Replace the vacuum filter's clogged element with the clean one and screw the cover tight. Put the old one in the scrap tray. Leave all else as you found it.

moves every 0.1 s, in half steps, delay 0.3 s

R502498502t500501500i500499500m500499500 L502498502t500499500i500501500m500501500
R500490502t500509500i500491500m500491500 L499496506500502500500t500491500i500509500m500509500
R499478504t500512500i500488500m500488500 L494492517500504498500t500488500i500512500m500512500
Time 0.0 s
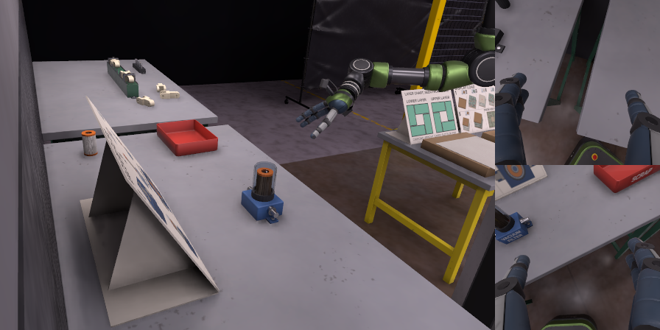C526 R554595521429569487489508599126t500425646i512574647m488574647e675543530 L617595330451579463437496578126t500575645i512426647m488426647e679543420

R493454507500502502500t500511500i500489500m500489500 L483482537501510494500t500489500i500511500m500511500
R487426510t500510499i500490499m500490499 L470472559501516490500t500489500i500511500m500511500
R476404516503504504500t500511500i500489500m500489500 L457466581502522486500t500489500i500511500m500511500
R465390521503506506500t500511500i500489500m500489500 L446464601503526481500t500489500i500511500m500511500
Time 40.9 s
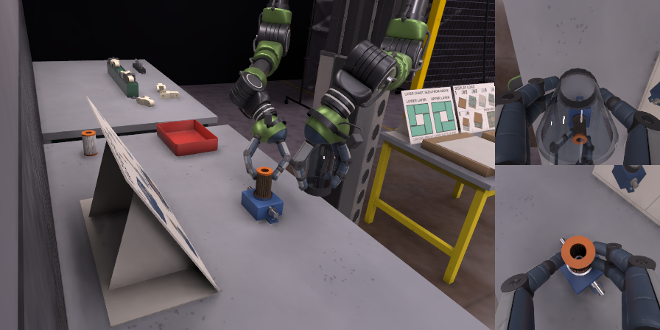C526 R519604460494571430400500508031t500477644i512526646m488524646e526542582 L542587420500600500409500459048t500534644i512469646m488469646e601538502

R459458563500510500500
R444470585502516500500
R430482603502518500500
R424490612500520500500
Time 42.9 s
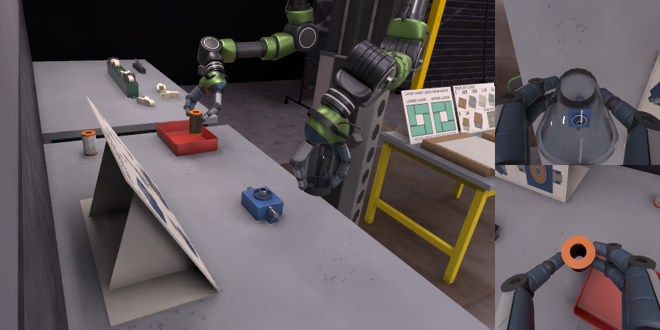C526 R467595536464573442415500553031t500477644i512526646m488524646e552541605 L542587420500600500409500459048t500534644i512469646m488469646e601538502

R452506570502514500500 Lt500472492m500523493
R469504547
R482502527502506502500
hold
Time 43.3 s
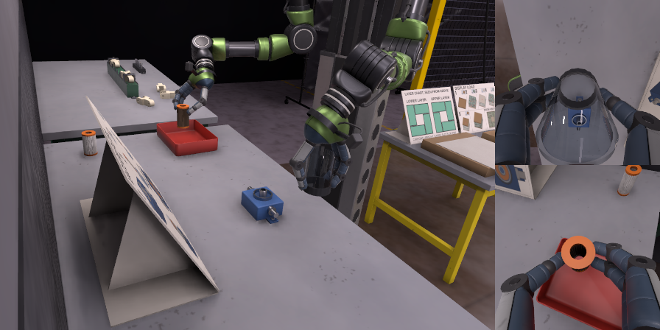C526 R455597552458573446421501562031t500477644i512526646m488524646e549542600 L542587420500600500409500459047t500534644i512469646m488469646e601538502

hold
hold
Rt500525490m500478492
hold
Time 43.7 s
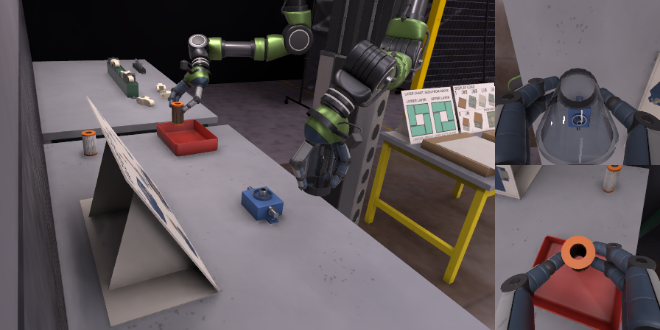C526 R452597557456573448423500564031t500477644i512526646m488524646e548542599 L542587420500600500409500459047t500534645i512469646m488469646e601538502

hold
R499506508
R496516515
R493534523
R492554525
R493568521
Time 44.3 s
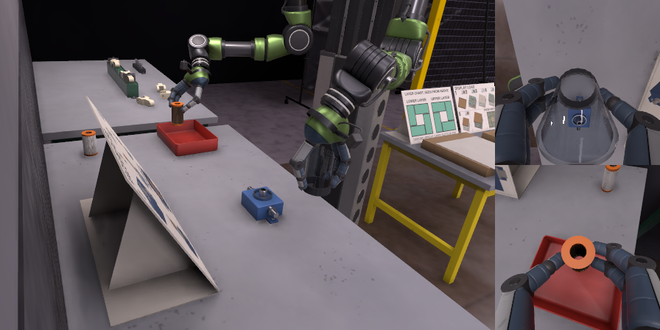C526 R452599558456574448424500564031t500477644i512526646m488524646e548542599 L542587420500600500409500459047t500534645i512469646m488469646e601538502

R496574515
R499564508
R501548506
R501528504
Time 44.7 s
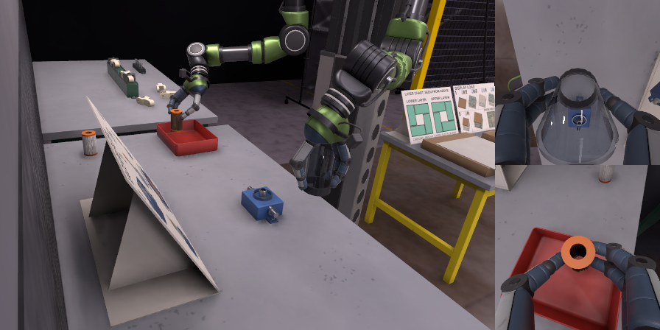C526 R450608561456573448423500564031t500477644i512526646m488524646e544542598 L542587420500600500409500459047t500534645i512469646m488469646e601538502

R502516502t500519494i500482495m500483495
Rt500506499i500494499m500494499
R502504502t500499500i500501500m500501500
Rt500498500i500502500m500502500
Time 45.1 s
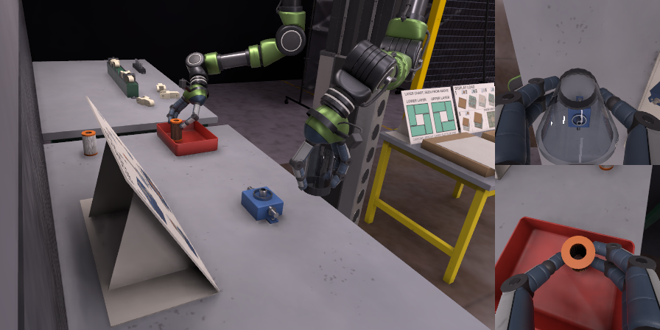C526 R450615561456573448423500564031t500476645i512525646m488524646e542543598 L542587420500600500409500459047t500534645i512469646m488469646e601538502

Rt500498499i500504500m500503500
Rt500497500i500504500m500504500
Rt500487500i500511500m500512500
Rt500488501i500509500
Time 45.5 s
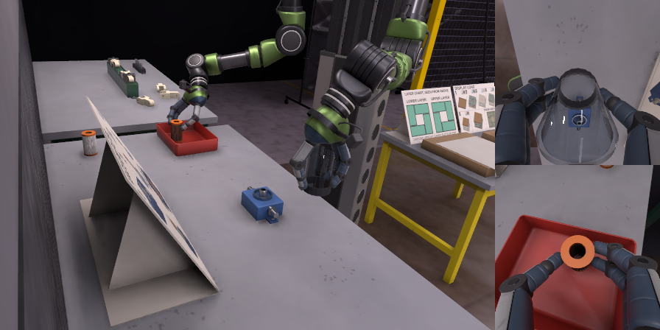C526 R450615561456574448424500564037t500473645i512529647m488527646e542543598 L542587420500600500409500459047t500534645i512469646m488469646e601538502

hold
hold
R502490502t500496500i500504500m500504500
R503478504
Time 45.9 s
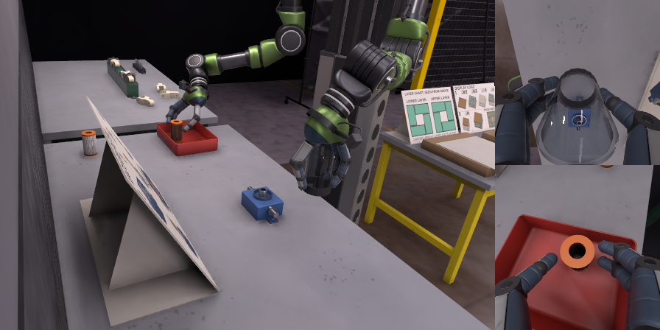C526 R450615561456574448424500564059t500462646i512537647m488537646e542543598 L542587420500600500409500459047t500534645i512469646m488469646e601538502

R503456504
R496438501500502500500t500498500i500502500m500503500
R480428489500506500500m500502500
R458430474500510498500
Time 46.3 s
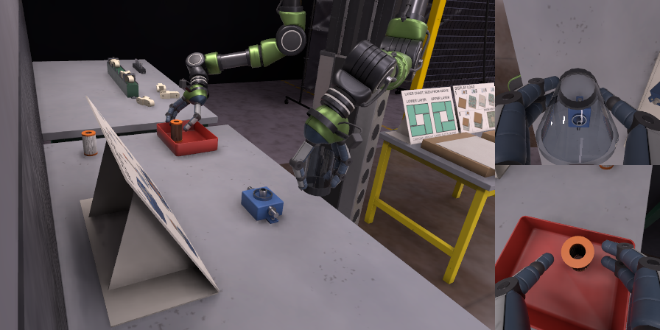C526 R450612561456574448424500564064t500459645i512540647m488540646e543543598 L542587420500600500409500459047t500534645i512469646m488469646e601538502

R430440454500516498500
R406454439500520498500
R392468427500522500500
R385478422500524500500
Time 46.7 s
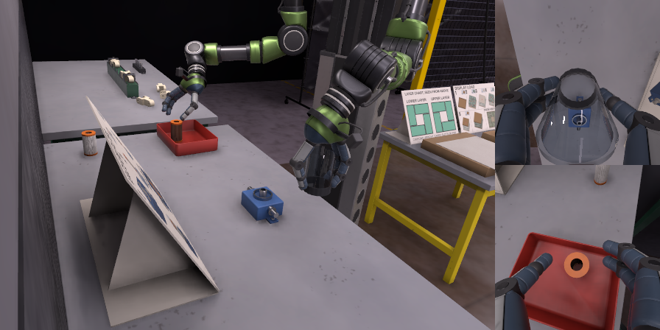C526 R443601557454574452428500569067t500457645i512541647m488542646e542543599 L542587420500600500409500459047t500534645i512469646m488469646e601538502

R383486420500524500500
R383494418500526500500
R383502418500526500500
R385510420500524500500
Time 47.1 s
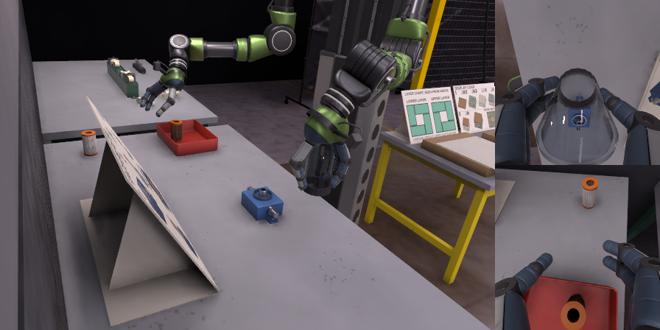C526 R427598546449575458436500577067t500457645i512541647m488542646e528543598 L542587420500600500409500459047t500534645i512469646m488469646e601538502

R396514428500522500500
R412514440500518500500
R437510459500514500500
R462506475500510500500
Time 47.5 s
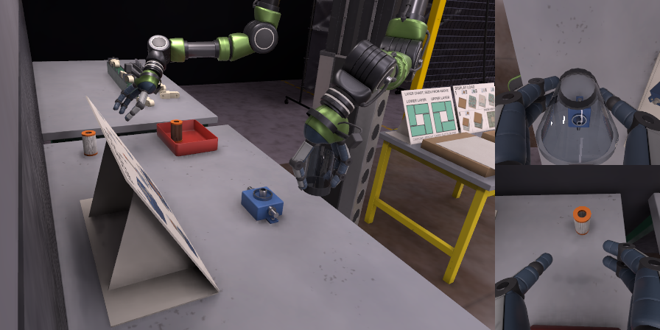C526 R408599534444575465447500585067t500457645i512541647m488542646e511541593 L542587420500600500409500459047t500534645i512469646m488469646e601538502

R482502488
hold
hold
hold
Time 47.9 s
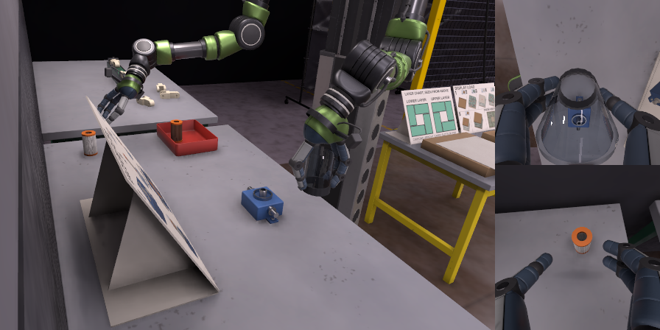C526 R400601528442576469452500588067t500457645i512541647m488542646e503539589 L542587420500600500409500459047t500534645i512469646m488469646e601538502

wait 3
R496500503
R493504505t500504500i500496500m500496500
R484512504500502500500t500505500i500495500m500495500
R480524501t500505500i500495500m500495500
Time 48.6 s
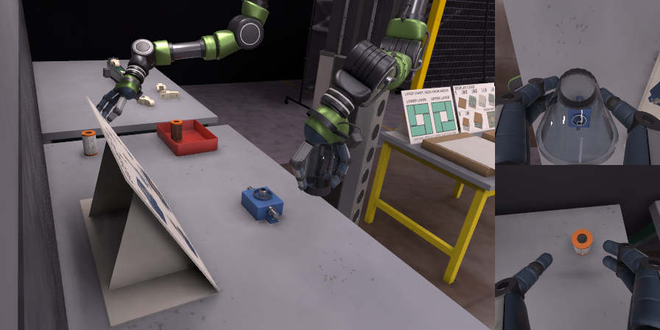C526 R399601528442575469453500588067t500457645i512541647m488542646e503539589 L542587420500600500409500459047t500534645i512469646m488469646e601538502

R473538496i500498500m500498500
R470550490t500512498i500491499m500491499
R470554486t500505500i500496500m500497500
R472552486t500512498i500490499m500490499
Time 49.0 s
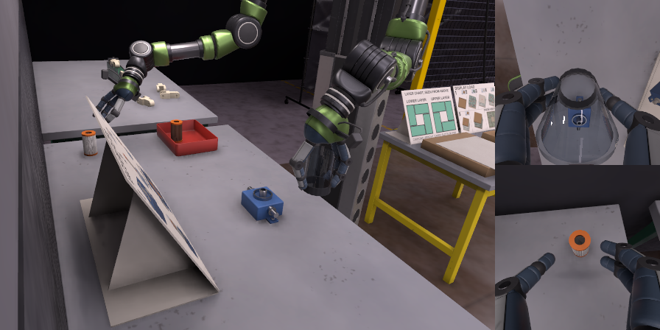C526 R397603528442575469453500588058t500462646i512537647m488537646e499537588 L542587420500600500409500459047t500534645i512469646m488469646e601538502

R478540489t500495501i500503501m500502501
R485528492
R491516495
Rt500505500i500495500m500495500
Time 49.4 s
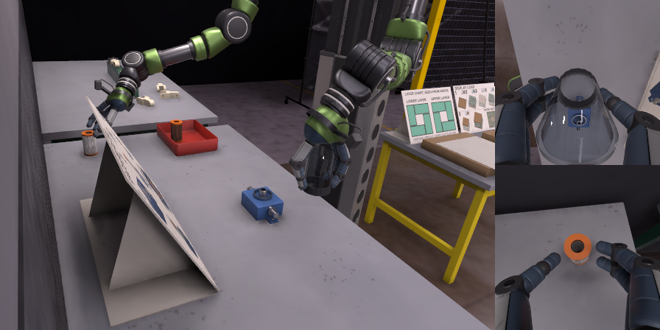C526 R391612526442576469453500588041t500472644i512530646m488530646e488532584 L542587420500600500409500459047t500534645i512469646m488469646e601538502

R498502498t500505500i500494500m500495500
Rt500505500m500495500
R500500500t500505500i500494500m500494500
Rt500505500i500494500m500494500
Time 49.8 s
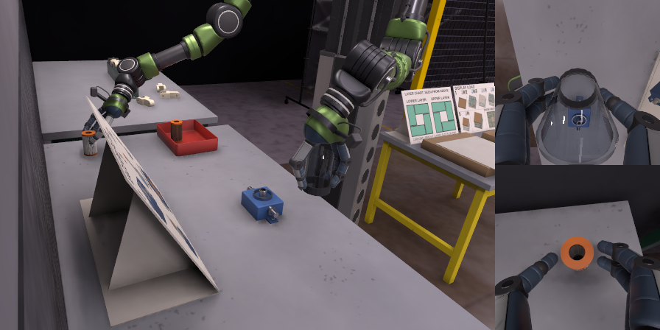C526 R389615525442575469453500588047t500468646i512532647m488532647e484530583 L542587420500600500409500459047t500534645i512469646m488469646e601538502

Rt500505500i500494500m500494500
Rt500501500i500499500m500494500
Rt500505499i500495499m500496499
Rt500516495i500487496m500489496
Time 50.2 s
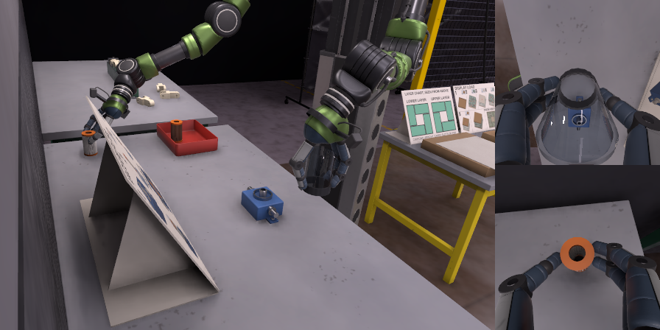C526 R389616525442576469453500588035t500473646i512526647m488525647e484529582 L542587420500600500409500459047t500534645i512469646m488469646e601538502

Rt500526489i500480493m500482493
Rt500528488i500478492m500479492
Ri500477491m500479492
Rm500478492
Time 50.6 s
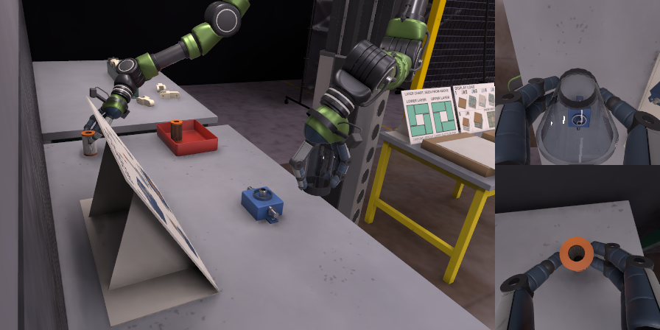C526 R389616525442576469453500588031t500475645i512524647m488523647e484529582 L542587420500600500409500459047t500534645i512469646m488469646e601538502

R504496501
R506496499
hold
R504496499
hold
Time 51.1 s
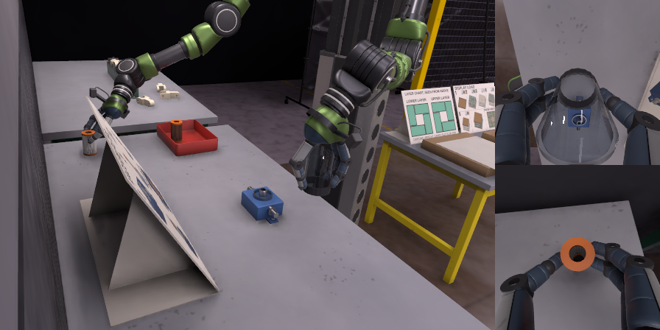C526 R389616525442576469453500588031t500476645i512524647m488523646e484529582 L542587420500600500409500459047t500534645i512469646m488469646e601538502

hold
R502486502
R502474502
R504450501
R510432499500498500500
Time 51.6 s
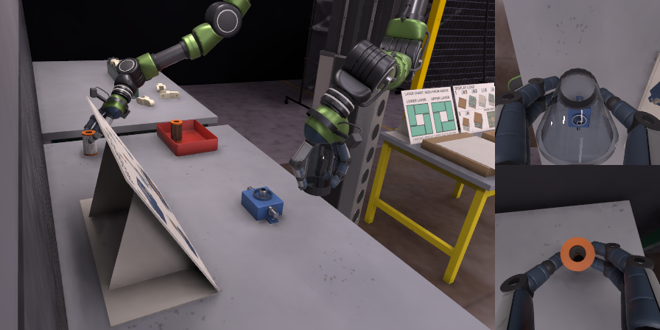C526 R389615525442576469453500588031t500476645i512524647m488523646e484530583 L542587420500600500409500459047t500534645i512469646m488469646e601538502

R525422490500494500500
R546424481500490500500
R572440469500482500500
R595456458500476502500
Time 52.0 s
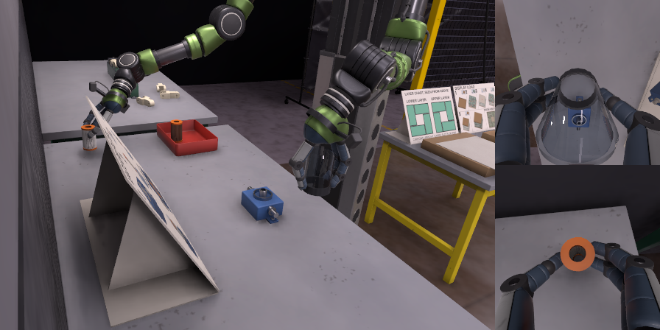C526 R390608524442576469453500588031t500476645i512524647m488523646e491533584 L542587420500600500409500459047t500534645i512469646m488469646e601538502

R613470447500470502500
R623478441500468500500
R627482441498466500500
R627484441498466500500
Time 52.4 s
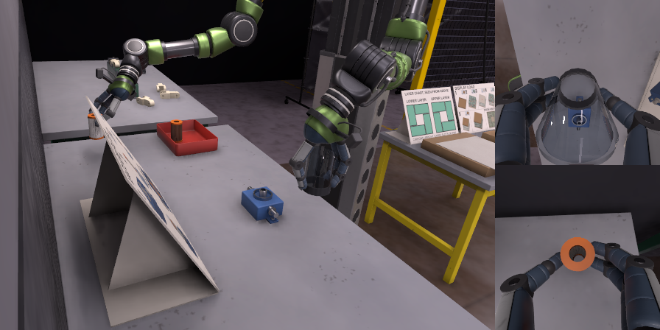C526 R403598518446576463443500582031t500476645i512524647m488523646e502538586 L542587420500600500409500459047t500534645i512469646m488469646e601538502

R629486441498466500500
R629488441500466500500
R629490441500466500500
R627492441500464498500
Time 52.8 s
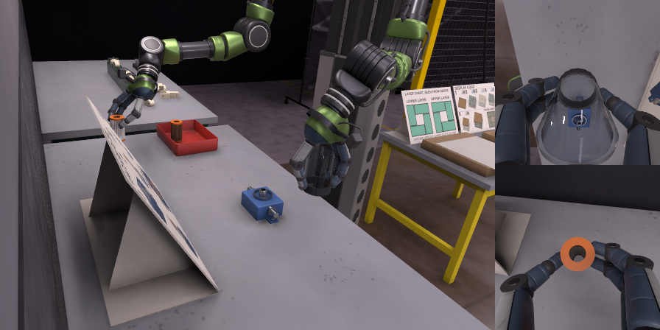C526 R421596509452575455431500572031t500476645i512524647m488523646e512541588 L542587420500600500409500459047t500534645i512469646m488469646e601538502

R627492441500464498500
R626494439500464498500
R629496441500466500500
R629496441498466500500
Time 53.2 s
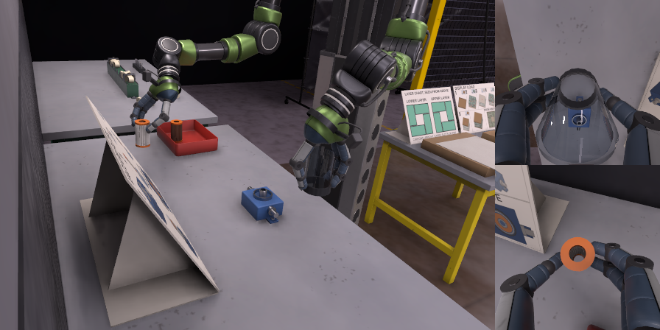C526 R441595499462576447418499558031t500476645i512524647m488523646e518542589 L542587420500600500409500459047t500534645i512469646m488469646e601538502

R627498441498466500500
R627498441498466498500
R626500439500466498500
R626500439500466498500
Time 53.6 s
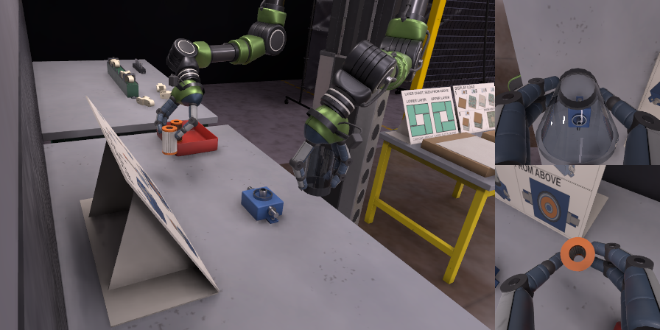C526 R464594487474576440408499539031t500476645i512524647m488523646e522543590 L542587420500600500409500459047t500534645i512469646m488469646e601538502

R623502441500466500500
R617502446500468500500
R598502455500472500500
R576500467500478498500
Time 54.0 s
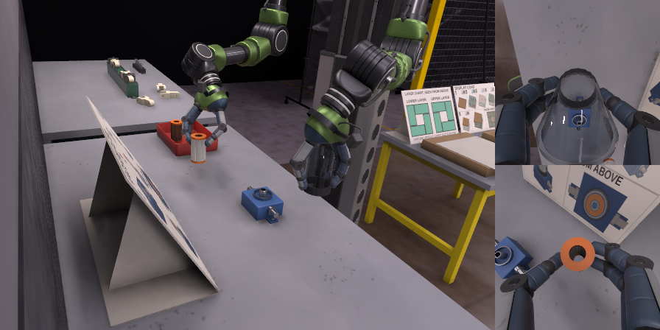C526 R484595477485576436402500522031t500476645i512524647m488523646e524542588 L542587420500600500409500459047t500534645i512469646m488469646e601538502

R547500479
R527500490
hold
R504498499498498500500
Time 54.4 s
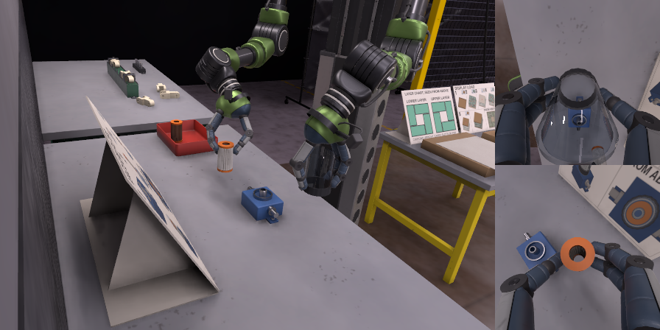C526 R498595471494576435400500509031t500476645i512524647m488523646e524542585 L542587420500600500409500459047t500534645i512469646m488469646e601538502

hold
R500498502
hold
hold
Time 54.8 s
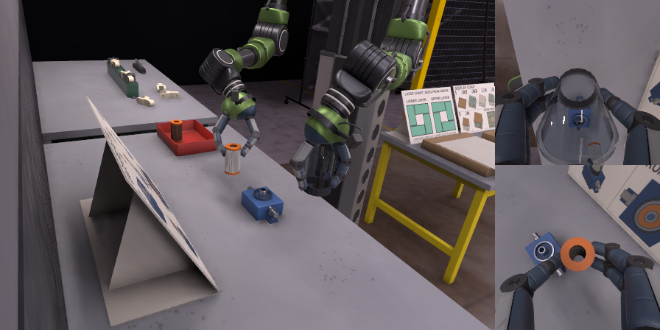C526 R499595470495576435400500508031t500476645i512524647m488523646e524542584 L542587420500600500409500459047t500534645i512469646m488469646e601538502

hold
hold
R499500504
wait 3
R510498499
R521500493
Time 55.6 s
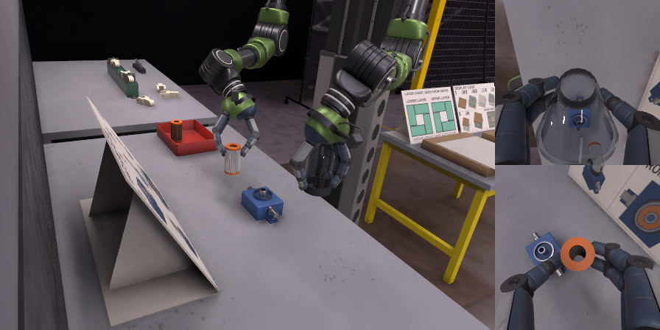C526 R499595470495575434400500508031t500476645i512524647m488523646e524542585 L542587420500600500409500459047t500534645i512469646m488469646e601538502

R540500482502500502500
R559502473
R575502463502500502500
R585504459502500502500 Lt500473493m500524492
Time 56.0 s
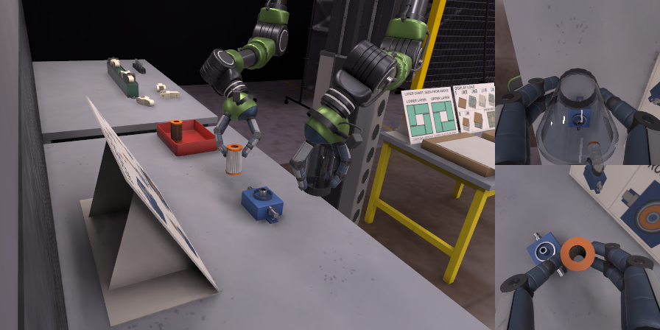C526 R502596469495576435400500508031t500476645i512524647m488523646e524542584 L542587420500600500409500459047t500534645i512469646m488469646e601538502

R579504462502500502500
R566508470t500525490i500476491
R546514481
R527520490500500500500
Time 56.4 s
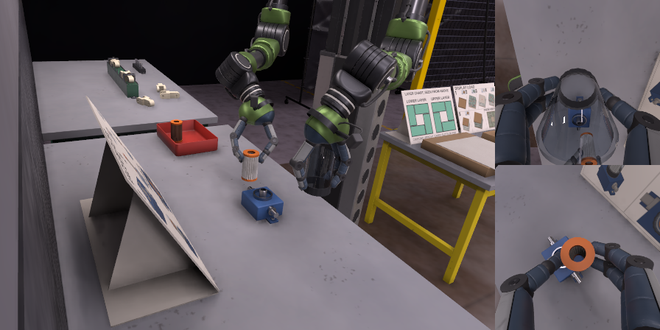C526 R515597462494577436400498508031t500476645i512524647m488523646e525542581 L542587420500600500409500459048t500534645i512469646m488470646e601538502

R514526496
R506530499
R502532502
R500530502
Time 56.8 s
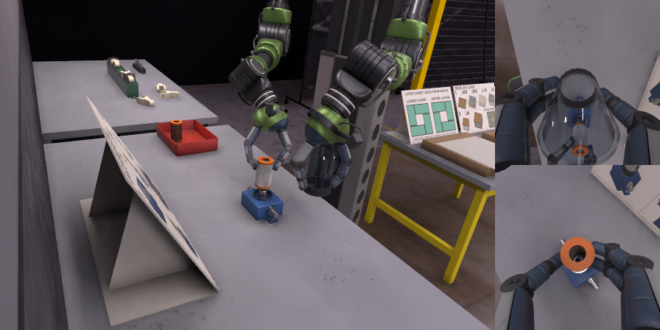C526 R519600459493577437400498508031t500476645i512524647m488523646e526541579 L542587420500600500409500459048t500534645i512469646m488470646e601538502

R501526504
R501520504
R501514504
hold
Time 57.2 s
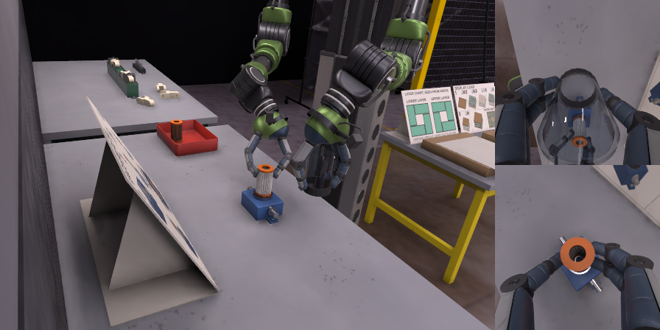C526 R520605459493577437400498508031t500476645i512524647m488523646e526541578 L542587420500600500409500459048t500534645i512469646m488470646e601538502

hold
hold
Rt500519493i500481493m500483494
R500502502t500507498i500493498m500494498
Rt500499500i500501500m500501500
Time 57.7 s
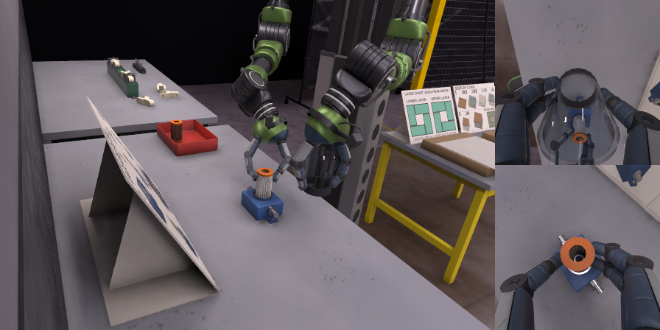C526 R519606459493577436400498508032t500475645i512525647m488524646e526541578 L542587420500600500409500459048t500534645i512469646m488470646e601538502

Rt500498500i500502500m500502500
R501500504t500497500i500503500m500503500
Rt500496500i500504500m500504500
R501488504t500487501i500512500m500513500
R501478508t500487501i500513500m500514500
R498458514
R491442524500502500500t500495500m500506500
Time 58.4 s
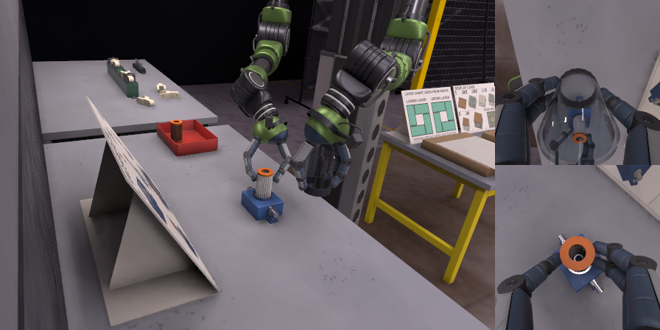C526 R519606459493577436400498508040t500471645i512529647m488528647e526541578 L542587420500600500409500459048t500534645i512469646m488470646e601538502

R475432534500508500500 L499498506
R456432545498512500500 L496498511
R432444559498518500500 L484500529
R413454567496524501500 L471500549
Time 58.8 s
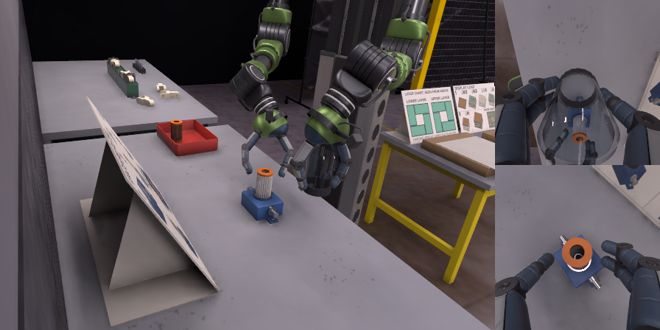C526 R519600461493577437400498508064t500459646i512540647m488540647e526542582 L542587420500600500409500459048t500534645i512469646m488470646e601538502

R398464576496528501500 L455502577
R392472579496528501500 L440502602
R390478579496528499500 L432504617
R392484579496530501500 L428504626
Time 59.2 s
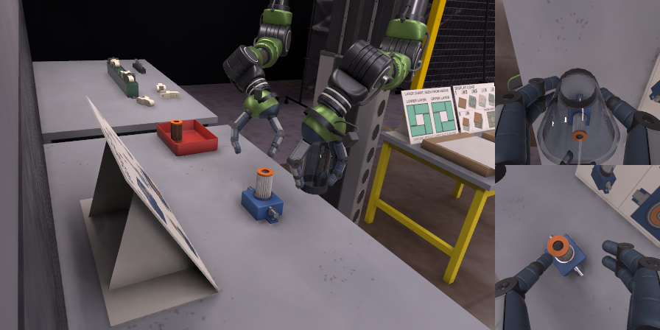C526 R508591470487576437402498518065t500458646i512541647m488541647e528543592 L539587424500600500409500459048t500534645i512469646m488470646e601539506

R396488574496528501500 L429504622500500502500
R405490567496526501500 L434506615
R425494554498522500500 L445512595
R445496540498516500500 L458520573
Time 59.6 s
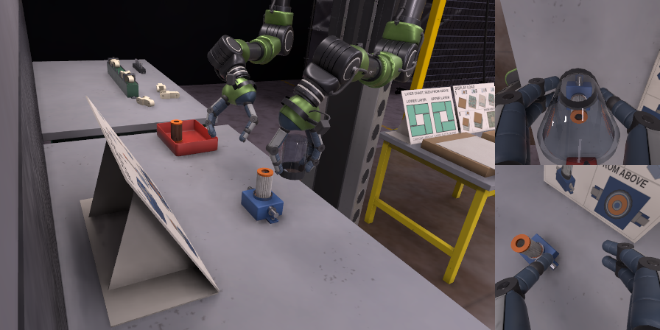C526 R490588483478575438406500533065t500458646i512541647m488541647e531543598 L529588442500600500409500459048t500534645i512469646m488470646e602541514

R467498525 L476536546
L489552524
L496566511
L501576504
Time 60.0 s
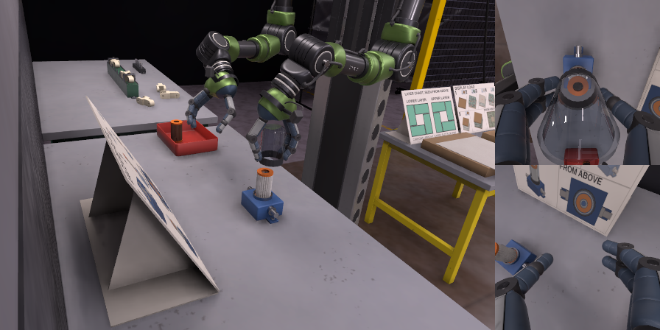C526 R478587491471574439410500544065t500458646i512541647m488541647e532543601 L520590457500600500409500459048t500534645i512469646m488470646e603542519

L500580502
L502576502
L502564502
L502550502
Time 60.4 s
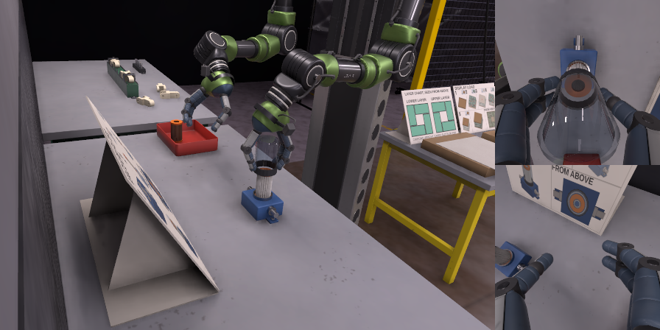C526 R477587492470574440410500545065t500458646i512541647m488541647e532543601 L519601459500600500409500459048t500534645i512469646m488470646e603542519

L502536502
L502524502
hold
hold
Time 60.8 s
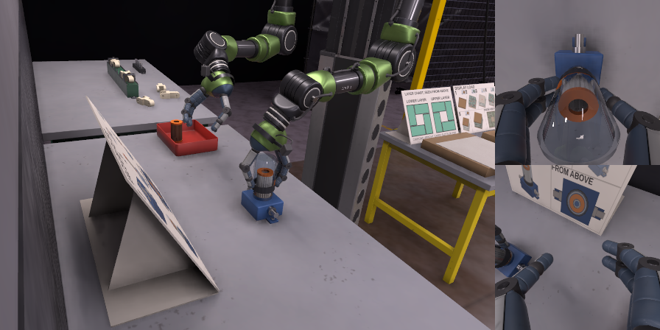C526 R477587492470574440411500545065t500458646i512541647m488541647e532543601 L519611459500600500409500459048t500534645i512469646m488470646e602541518

hold
hold
hold
hold
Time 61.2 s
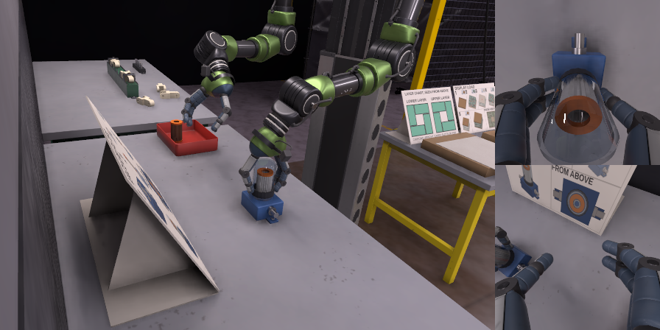C526 R477587492470574440411500545065t500458646i512541647m488541647e532543601 L519613459499600500409500459048t500534645i512469646m488470646e602541518

Lt500471491i500521495m500521495
R502498500 L501500504
hold
hold
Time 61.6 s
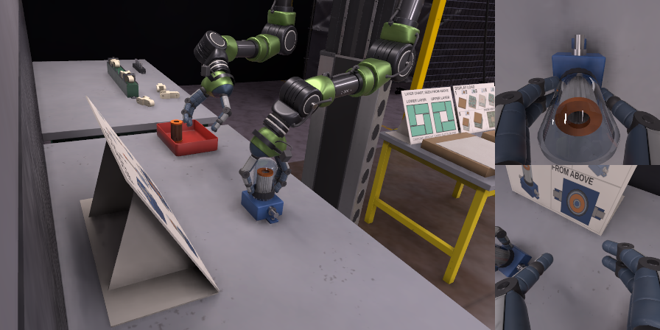C526 R477587492470574440410500545065t500458646i512541647m488541647e532543601 L519613458500600500409500459048t500534645i512469646m488470646e602541518

L503500504500516500500
L503500504500532500500
L503500504500544500500
L503500504500554500500
L503500504500580500500
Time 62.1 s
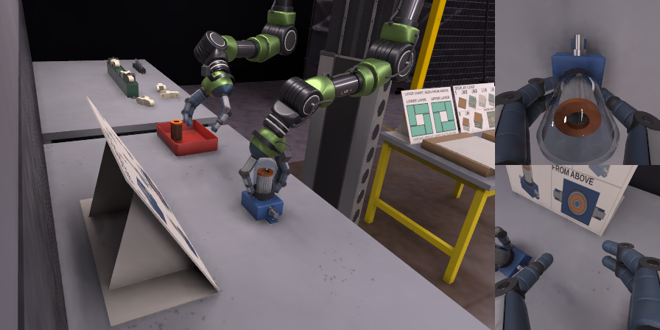C526 R477587492470574440411500545065t500458646i512541647m488541647e532543600 L519613458500600500406500465048t500534645i512469646m488470646e602541518

L503500504500610500500
L503500504500634502500
L503500504500646502500
L502500502502652502500
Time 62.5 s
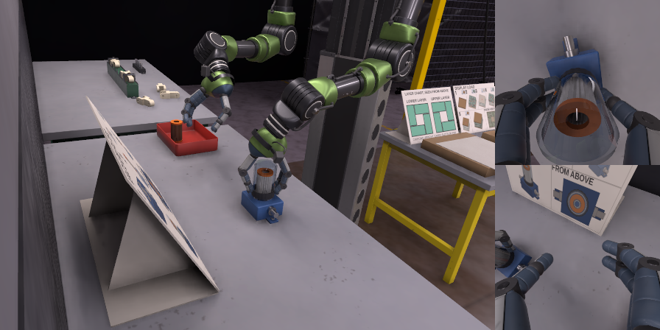C526 R477587492470574440411500545065t500458646i512541647m488541647e532543601 L519613458501600500400501495048t500534645i512469646m488470646e600540514

L500500502502652502500
L500500502502652500500
L500500502502652500500
L500500502502652500500
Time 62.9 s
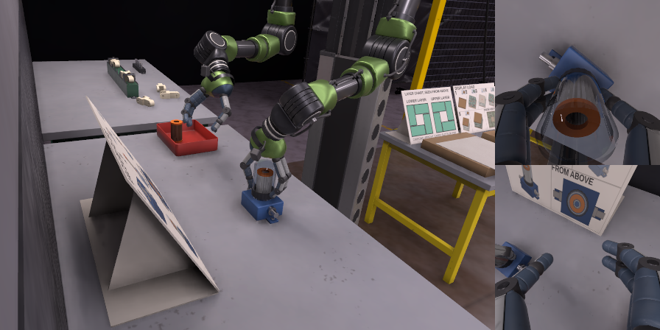C526 R477587492470574440411500545065t500458646i512541647m488541647e532543601 L519614458500600498433501574047t500534645i512469646m488469646e591536504

L500500502504652497500
L500500502502652498500
L500500502502652498500
L500500502502652498500
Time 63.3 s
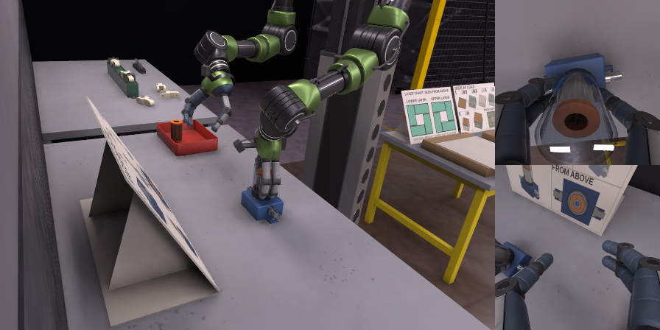C526 R477587492470574440411500545065t500458646i512541647m488541647e532543601 L519614458499600499509502600047t500534645i512469646m488469646e579528495

L500500502500652498500
L498500502500652498500
L499500504500652498500
L499500504498654498500
